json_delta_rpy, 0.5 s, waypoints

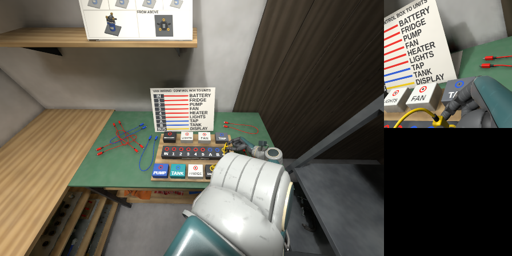R 166 -508 899, 73 48 -49, 53 -85 -4, 2, tips 17 35 124, 17 58 126, 6 45 63, -10 43 56, -22 41 51. Base. Head -54 49. Camera 95 -67 1520, 39 -53 -76, -80 -59 0

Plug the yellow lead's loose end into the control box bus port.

{"arm": {"position": {"x": -0.7, "y": 0.4, "z": -7.5}, "rotation": {"roll": -0.7, "pitch": -0.4, "yaw": 0.5}, "grip": 0.00, "thumb": {"thumb_x": 3.2, "thumb_y": 23.9, "thumb_z": -10.0}, "index": {"index_x": 2.8, "index_y": -25.3, "index_z": -11.4}, "middle": {"middle_x": 0.0, "middle_y": 0.0, "middle_z": -0.1}, "ring": {"ring_x": -0.4, "ring_y": -0.5, "ring_z": 0.4}, "little": {"little_x": 0.6, "little_y": -0.3, "little_z": 0.3}}, "base": {"forward": -0.1, "left": 0.1, "turn_left": 0.0}}
